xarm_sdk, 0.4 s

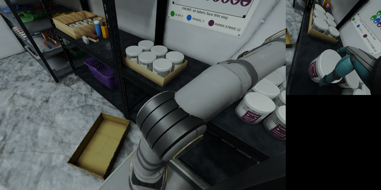R 40 -363 660, 1 3 -100, 75 -66 -1, 81, tips 13 -10 103, 17 92 101, 3 89 105. Base. Head -48 47. Camera -7 99 987, 46 -51 -73, -74 -67 0
arm.set_servo_cartesian([39.8, -362.8, 660.2, -179.2, -1.8, 48.9])
arm.set_gripper_position(850)
arm.move_thumb(13.1, -9.6, 103.1)
arm.move_index(17.2, 92.3, 101.2)
arm.move_middle(3.1, 89.5, 105.3)
base.move(0.0, 0.0, 0.0)
head.move(-47.6, 46.7)

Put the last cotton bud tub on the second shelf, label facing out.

arm.set_servo_cartesian([-11.3, -416.2, 621.0, -179.9, -0.1, 40.8])
arm.set_gripper_position(769)
arm.move_thumb(12.0, 0.7, 104.9)
arm.move_index(16.5, 84.4, 103.8)
arm.move_middle(4.1, 77.9, 106.3)
